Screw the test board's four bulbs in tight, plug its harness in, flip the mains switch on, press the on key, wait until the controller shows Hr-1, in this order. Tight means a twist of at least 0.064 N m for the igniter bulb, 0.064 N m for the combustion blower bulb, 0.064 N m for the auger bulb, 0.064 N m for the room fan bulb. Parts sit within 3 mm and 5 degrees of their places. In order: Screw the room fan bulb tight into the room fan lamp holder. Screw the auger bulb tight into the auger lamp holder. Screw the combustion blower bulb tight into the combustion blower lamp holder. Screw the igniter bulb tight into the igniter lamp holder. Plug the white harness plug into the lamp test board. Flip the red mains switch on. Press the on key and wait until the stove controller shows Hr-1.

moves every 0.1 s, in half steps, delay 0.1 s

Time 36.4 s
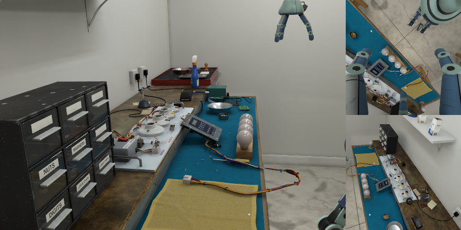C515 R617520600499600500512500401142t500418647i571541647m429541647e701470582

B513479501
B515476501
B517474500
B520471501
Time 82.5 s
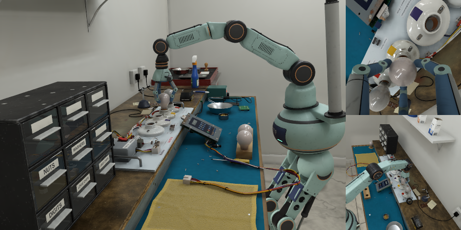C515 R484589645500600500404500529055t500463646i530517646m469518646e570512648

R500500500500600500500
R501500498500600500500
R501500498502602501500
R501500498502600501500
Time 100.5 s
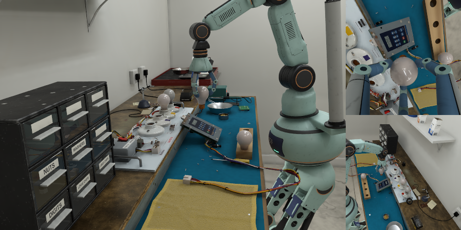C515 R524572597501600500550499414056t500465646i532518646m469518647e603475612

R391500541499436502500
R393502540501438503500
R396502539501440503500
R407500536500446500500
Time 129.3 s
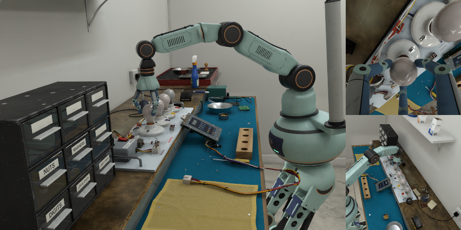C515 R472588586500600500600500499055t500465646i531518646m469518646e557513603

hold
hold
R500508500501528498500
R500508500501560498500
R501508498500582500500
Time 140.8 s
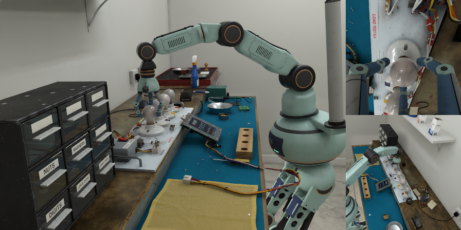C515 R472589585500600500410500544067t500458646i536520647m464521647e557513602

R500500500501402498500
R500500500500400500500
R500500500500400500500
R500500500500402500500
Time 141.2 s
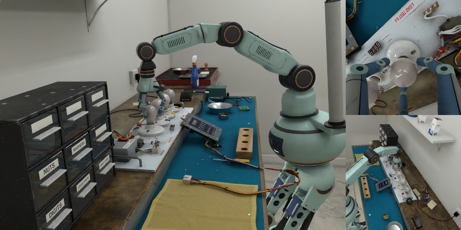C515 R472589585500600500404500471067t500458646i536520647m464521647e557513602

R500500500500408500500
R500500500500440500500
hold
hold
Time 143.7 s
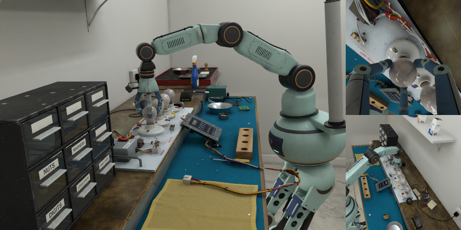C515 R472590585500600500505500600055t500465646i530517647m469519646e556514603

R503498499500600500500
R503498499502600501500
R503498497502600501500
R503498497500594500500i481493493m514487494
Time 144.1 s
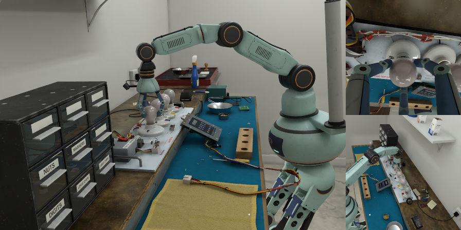C515 R472590585500600500572500570055t500465646i532514646m471521646e556514602

R503498499500560500500i476500494m510482495
Ri475505494m510480494
R503496497500506500500i475506494m509478494
Ri475507494m509477494
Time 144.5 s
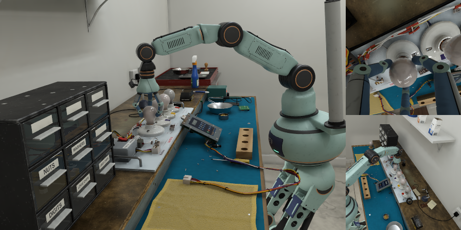C515 R472590586500600500591500541055t500465646i533511646m473523646e556514602

hold
hold
Rt500510497i485495495m510490496
Rt500503499i495498499m503497499
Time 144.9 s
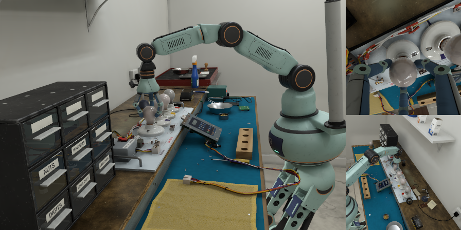C515 R472590585500600500591500541056t500464646i530518647m470518646e556514602

R501498498t500499500i502499500m500502500
Rt500497500i503500500m498503500
Rt500495500i504501500m496503500
Rt500489500i510505500m490505500
Rt500492500m491503500
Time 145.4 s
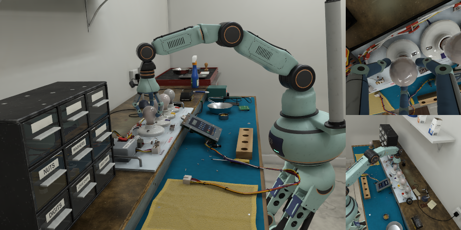C515 R472590585500600500592500540063t500460646i534519647m467521646e556514602

Ri506504499
Ri501501499
hold
R500498500
R500486500
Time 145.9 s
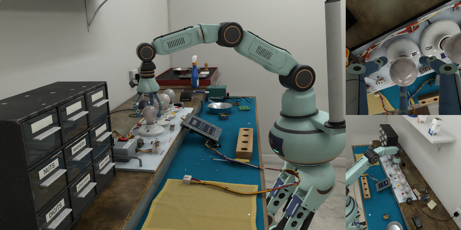C515 R472590585500600500592500540078t500453646i541523646m460524646e556514602

R500470500
R502446501499498502500
R504428499501490503500
R519436493504460508500
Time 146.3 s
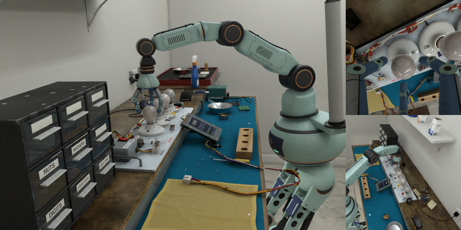C515 R472581585499600500591501542078t500453646i541523646m460524646e558511603

R531454489507430513500
R538478487508416515500
R540494487512410514500
R538504487515414513500
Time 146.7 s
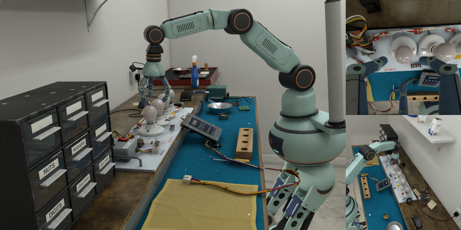C515 R478573583489599503558504581078t500453646i541523646m460524646e571496602

R536506486517414514500
R537506489519416512500
R538506487524416512500
R538506487526414512500
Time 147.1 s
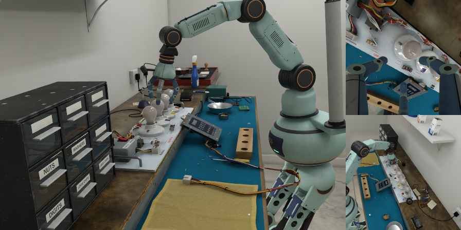C515 R486574580477597505498494600078t500453646i541523646m460524646e582487602

R538506487528416511500
R537508489532418510500
R535508488534420511500
R536510486537420509500
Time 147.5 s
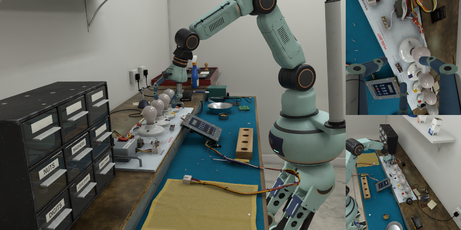C515 R494576577464593508442470576078t500453646i541523646m460524646e591481603

R537510489539422508500
R537510489542424507500
R535512488544426507500
R536514486546426508500
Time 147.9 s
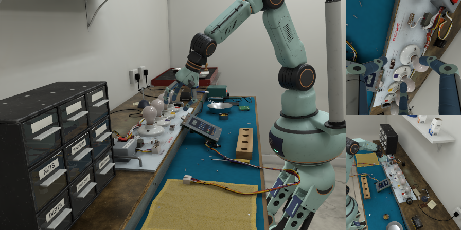C515 R501577575454588511416453528078t500453646i541523646m460524646e597479603

R538514487548426507500
R535516488551430505500
R535516488555432507500
R536518486557432505500
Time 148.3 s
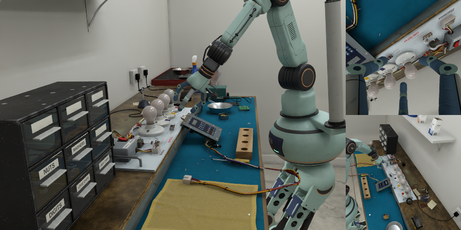C515 R509581572441580513424452455078t500453646i541523646m460524646e602476602

R536520486559432506500
R536522486561436505500
R536522486561440505500
R536524486563442505500
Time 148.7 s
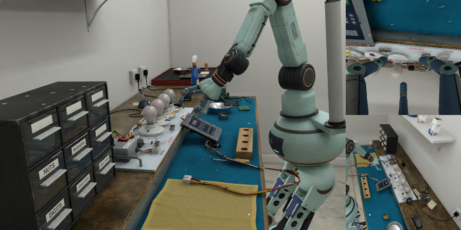C515 R517585569432571516461482410078t500453646i541523646m460524646e603477599

R536526486566442504500
R536526486568444503500
R535526488570448503500
R536528486572448504500
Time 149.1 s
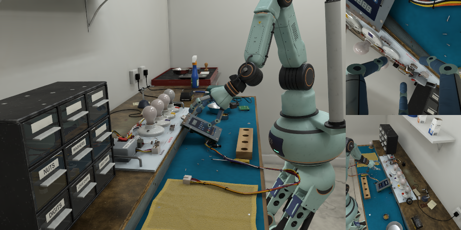C515 R524590566424563517497523403078t500453646i541523646m460524646e602478594

R536530486573452502500
R538530487575456502500
R536528486575458502500
R533528487573460500500
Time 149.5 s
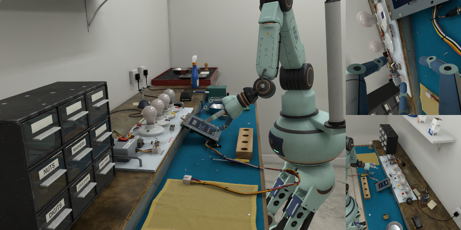C515 R532596563416550519531575441078t500453646i541523646m460524646e599485580

R531526489567466500500
R523518493550476501500
R514512496531486501500
R506506500515494500500
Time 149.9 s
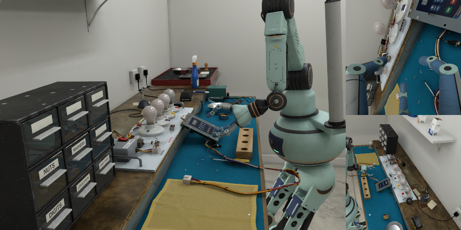C515 R538600561411542520540590484078t500453646i541523646m460524646e598490572

hold
hold
R500500500500500500500
hold
B501502500
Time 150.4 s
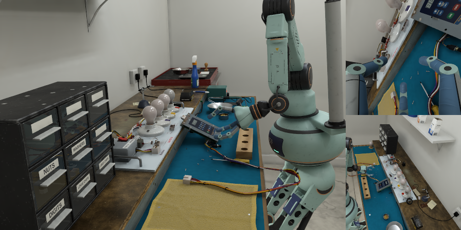C515 R538601561411541520540591491078t500453646i541523646m460524646e598491570

B502507500
R499500497 B504513500
B506518500
B508522500
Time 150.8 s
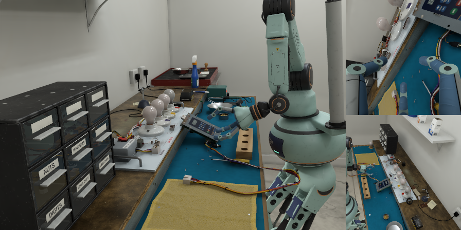C515 R537601556411541520540591491078t500453646i541523646m460524646e597491565

B509526500
B510530501
B511533501
B512535500
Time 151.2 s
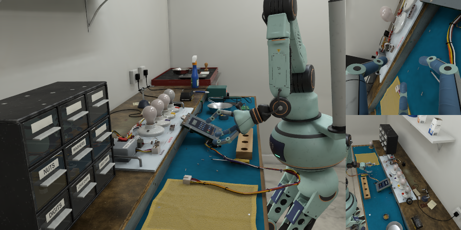C515 R535601543411541520540591491078t500453646i541523646m460524646e594491552

B512536500
B512536500
B512537501
B512536501
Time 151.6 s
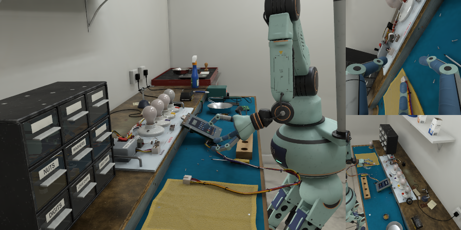C515 R532601529411541520540591491078t500453646i541523646m460524646e592491540

B512534500
B511532500
B510530500
B508526500
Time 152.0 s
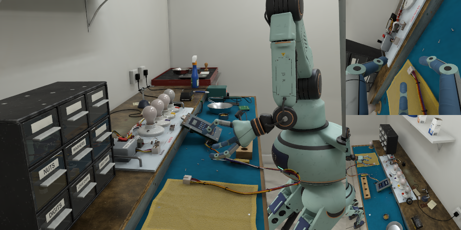C515 R529601512411541520540591491078t500453646i541523646m460524646e588491521

B507521500
B506516501
B504512501
B502507500
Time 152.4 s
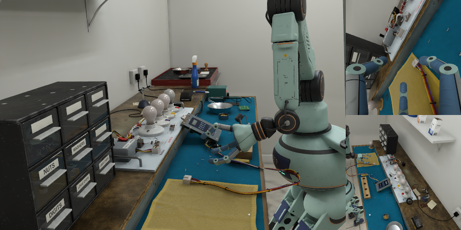C515 R527601504411541519540591491078t500453646i541523646m460524646e587491515

hold
hold
hold
hold
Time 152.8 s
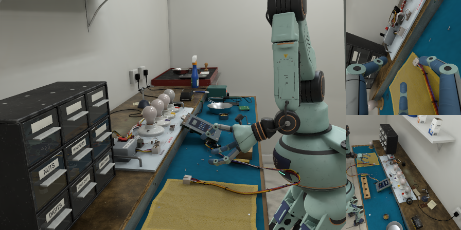C515 R527601503411541519540591491078t500453646i541523646m460524646e587491513

hold
R496512501t500509500i492496500m508495500
R491524503t500512500i490494500m510494500
R482542505t500502500i497499500m503498500
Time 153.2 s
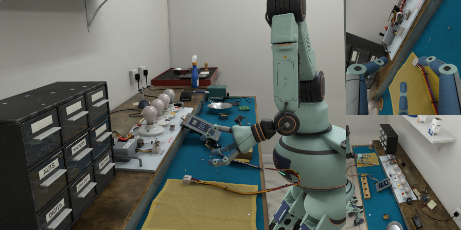C515 R526604504411541519540591491066t500460646i536520646m465521646e585493511

R477554505t500506499i491495499m508495499
R482550505t500502500i499499500m502499500
R488534505t500508499i492495499m508495499
R495516503t500502501i500500501m501500501
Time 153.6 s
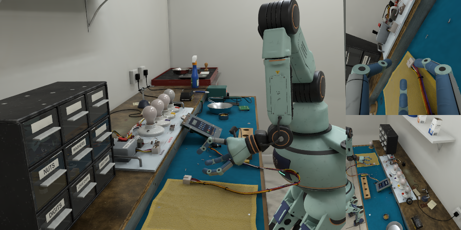C515 R522613505411541520540591491055t500464646i531517646m470517646e578502506

Rt500504499i494497499m506497499
Rt500499501i502501501m498501501
hold
Ri503502501
hold
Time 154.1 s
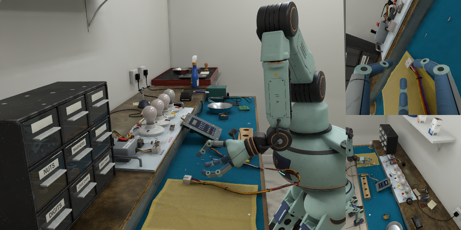C515 R522614505411541520540591491053t500465647i530517647m470517647e578502506

hold
R492500500t500503499i497498499m504498499
R481502500500502500500t500507498i491495497m509495497
R464504501500504500500t500503499i496498499m504498499
R451508502500506500500t500499501i501501501m498501501
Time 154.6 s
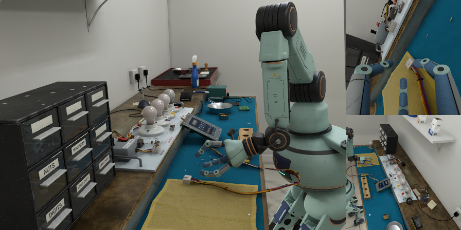C515 R519614505411541520540591491043t500469646i526515645m475514645e576503507

R449518503500506500500t500497501
R460528502
R477534499500502500500
R492536500
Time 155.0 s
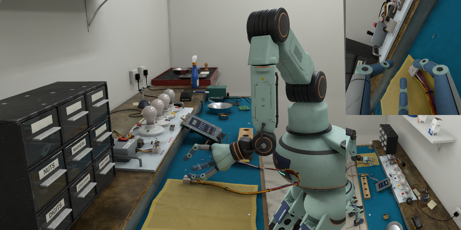C515 R510619506412541524539591490049t500467647i528516647m472516647e570508506

R500530500
R502522501
R500512500
hold
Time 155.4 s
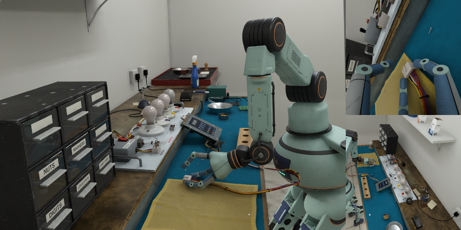C515 R510625506412541524539591489050t500467647i528516647m472516647e567513504

hold
hold
hold
R500502500500496500500t500512500i490494500m511494500
R500504500500494500500
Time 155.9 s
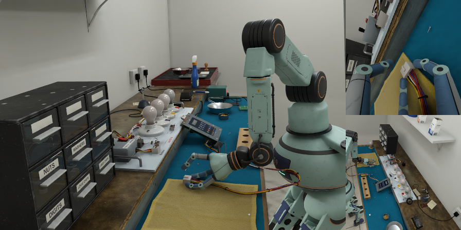C515 R509625505412541524539591489049t500467647i528516647m472516647e567513504

Rt500512500i489494500m511494500
R498500499500498500500t500504500i497499499m503499499
R498500499t500510495i483491492m517492492
Rt500523488i467482479m533482479
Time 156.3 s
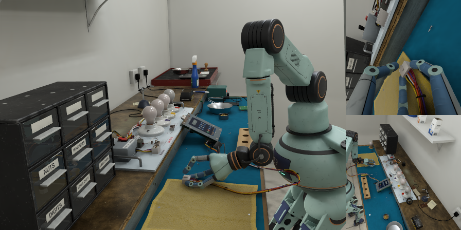C515 R509625505411541521540591491031t500480647i522512648m478511648e567513504

Rt500532478i456476463m545476462
Rt500527480i454479459m546479459
Rt500525481
Rt500524483i455479460
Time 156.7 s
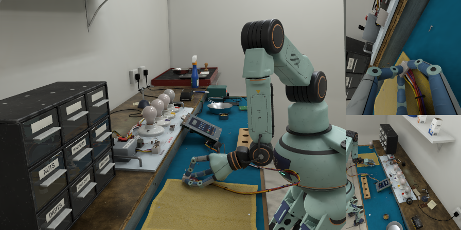C515 R509626505411541521540591491017t500493639i521507646m480504646e567513504

Rt500520486i455479459
Rm545485461
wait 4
Ri455479460m545484461
Rt500512492i459481467m541486467
Rt500495502i477491487m524495487
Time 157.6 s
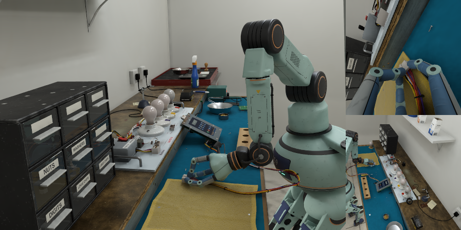C515 R509626505411541521540591491014t500497637i521506646m480500645e567513504

Rt500476508i501504499m500509500
Rt500471509i509509501m490515502
Rt500468509i510511500m489517501
Rt500486503i508510500m490515501
